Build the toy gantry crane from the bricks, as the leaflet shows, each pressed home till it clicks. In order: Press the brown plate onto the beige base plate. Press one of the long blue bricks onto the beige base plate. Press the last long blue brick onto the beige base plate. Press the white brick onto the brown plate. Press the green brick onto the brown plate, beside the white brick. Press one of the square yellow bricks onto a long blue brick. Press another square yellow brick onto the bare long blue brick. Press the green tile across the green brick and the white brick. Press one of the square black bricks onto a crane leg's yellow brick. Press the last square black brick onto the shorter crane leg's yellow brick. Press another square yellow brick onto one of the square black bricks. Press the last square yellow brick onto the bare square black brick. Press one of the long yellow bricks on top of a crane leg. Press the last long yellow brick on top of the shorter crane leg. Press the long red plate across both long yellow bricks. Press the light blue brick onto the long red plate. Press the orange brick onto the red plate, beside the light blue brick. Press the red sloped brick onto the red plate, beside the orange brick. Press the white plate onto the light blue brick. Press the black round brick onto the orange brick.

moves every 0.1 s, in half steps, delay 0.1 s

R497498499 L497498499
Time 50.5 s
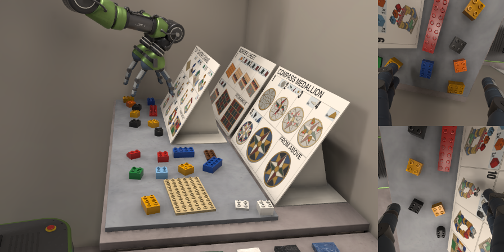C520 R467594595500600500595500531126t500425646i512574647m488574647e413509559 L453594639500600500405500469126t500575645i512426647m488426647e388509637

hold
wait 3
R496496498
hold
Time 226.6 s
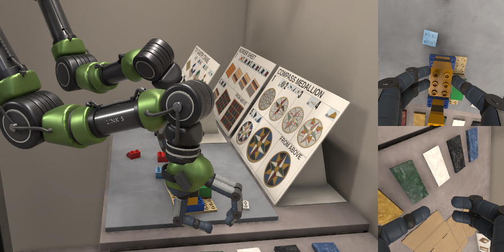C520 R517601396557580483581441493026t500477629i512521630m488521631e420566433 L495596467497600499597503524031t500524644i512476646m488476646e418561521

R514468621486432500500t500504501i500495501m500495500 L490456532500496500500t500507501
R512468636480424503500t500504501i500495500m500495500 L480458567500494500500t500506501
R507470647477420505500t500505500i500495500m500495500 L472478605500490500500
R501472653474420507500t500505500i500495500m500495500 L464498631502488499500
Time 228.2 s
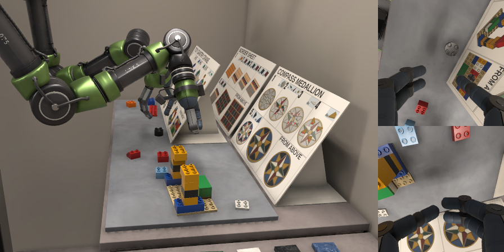C520 R505594493524597510493491599004t500489629i512509630m488510631e417566467 L475598548499600499589501547047t500532645i512468646m488468646e382577557

R457546515490486514500 L465516621502490499500
R471532502494492509500 L470512599503492498500
R485516498496496505500 L478510570504494500500
L486506546
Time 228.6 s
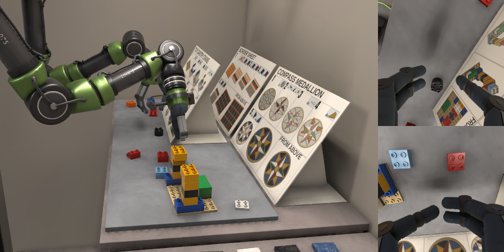C520 R496603498513599504482498598004t500489629i512510631m488510631e414568469 L468602572500600499585501552047t500532645i512468646m488468646e373577557

L493502523
L496500509500498500500
hold
hold
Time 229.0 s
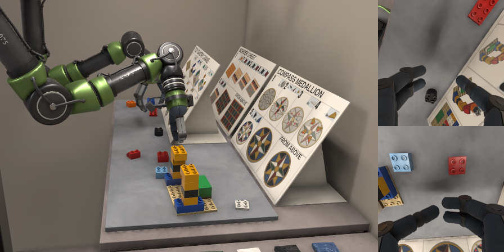C520 R496603498512599503482499598004t500489629i512510631m488510631e414567469 L467602577500600500585500553047t500532645i512468646m488468646e372577557

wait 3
R498500497 L498500497
R497500495 L499500494
hold
L498498497
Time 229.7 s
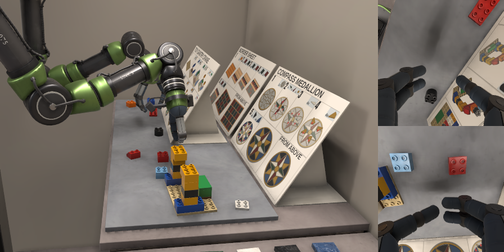C520 R496604498512599503482499598004t500489629i512510631m488510631e414568469 L467603577500600500584500554047t500532645i512468646m488468646e372577557

hold
hold
B500500503
B499500511
B498500523
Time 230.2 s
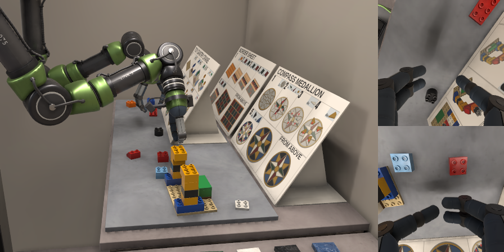C520 R496604498512599504482499598004t500489629i512510631m488510631e414568469 L467603577500600500584500554047t500532645i512468646m488468646e372577557

B497500536
B497500548
B496501557
B496501565
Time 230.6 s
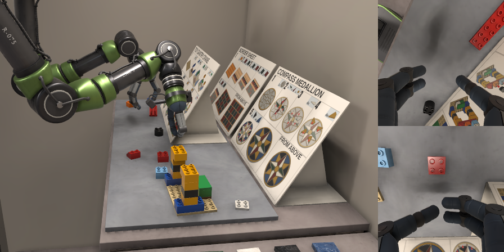C520 R494604514512599505470499595004t500489629i512510631m488510631e416568477 L456603589500600500577500564047t500532645i512468646m488468646e363577558

B495500572
B495500576
B494500578
B494501578
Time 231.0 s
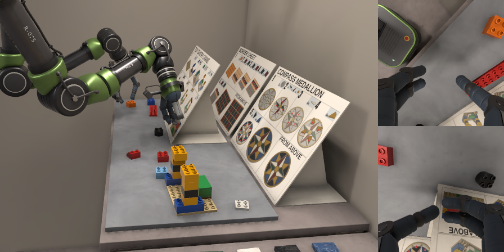C520 R486604543511599507450499587004t500489629i512510631m488510631e419568491 L433603608500600499561500579047t500532645i512468646m488468646e348577558

B494501576
B495500571
B496500564
B496500556
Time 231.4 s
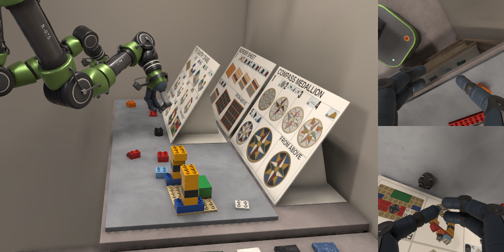C520 R474604567509599509434499575004t500489629i512510631m488510631e418568501 L409603621500600499545500589047t500532645i512468646m488468646e337577555

B497500546
B498500535
B499500522
B499500510
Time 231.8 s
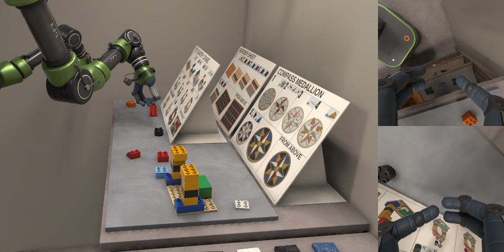C520 R462604583508599510424499565004t500489629i512510631m488510631e416568509 L391603627500600499532500595047t500532645i512468646m488468646e329577552

hold
hold
R501502513497490499500
R505504535492480495500
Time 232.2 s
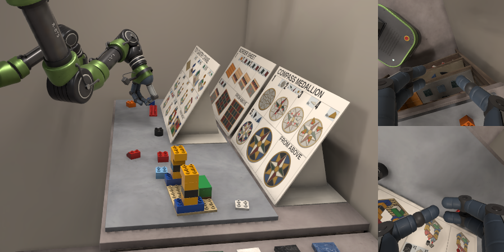C520 R461604585507599511423499564004t500489629i512510631m488510631e416568510 L388603627500600500530500595047t500532645i512468646m488468646e328577551

R511510566487464491500
R517514591485450488500
R519518613482436483500
R521522624483430480500
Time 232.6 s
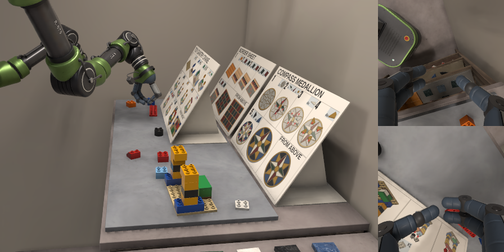C520 R463605594510599505413506549004t500489629i512510631m488510631e417563518 L388603627500600500530500595047t500532645i512468646m488468646e328577551

R519528620484430479500
R516532605487436480500
R512536575491448482500
R507534545496462486500
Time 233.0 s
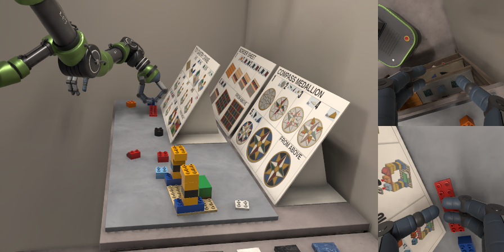C520 R467610615520598500402520509004t500489629i512510631m488510631e418553533 L388603627500600500530500595047t500532645i512468646m488468646e328577551

R502524518
R500510504502490496500
hold
hold
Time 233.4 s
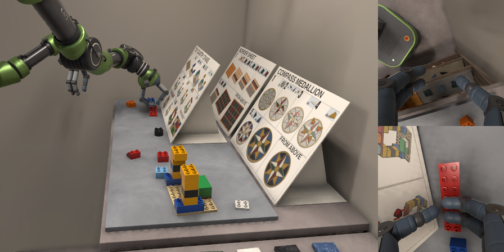C520 R468615621526597501404526491004t500489629i512510631m488510631e418550536 L388603627500600500530500595047t500532645i512468646m488468646e328577551

hold
hold
R500512500
R500524500500498500500
R500524500
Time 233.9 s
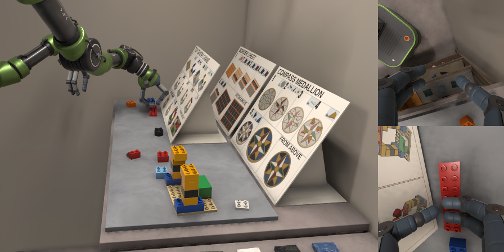C520 R468616621526597502404526491004t500489629i512510631m488510631e418550536 L388603627500600499530500595047t500532645i512468646m488468646e328577551

R500514496
R497504483
R493502467
R491502456
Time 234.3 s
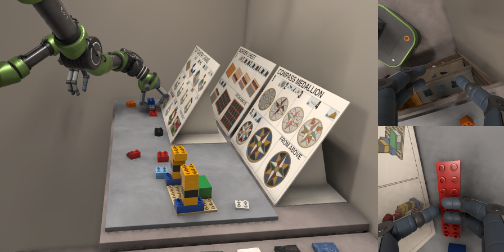C520 R468619621526597502404526490003t500489629i512510630m488509630e418550536 L388603627500600500530500595047t500532645i512468646m488468646e328577551

R492502453
R492502453
R492502453
R490502454
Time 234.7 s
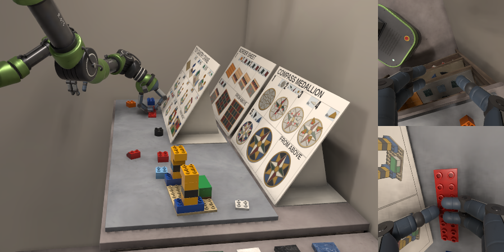C520 R466619613526597502404526490003t500489629i512509630m488509630e415559526 L388603627500600500530500595047t500532645i512468646m488468646e328577551

R491502456
R493502467i500502501m500501501
R496500479500498500500
R499490491
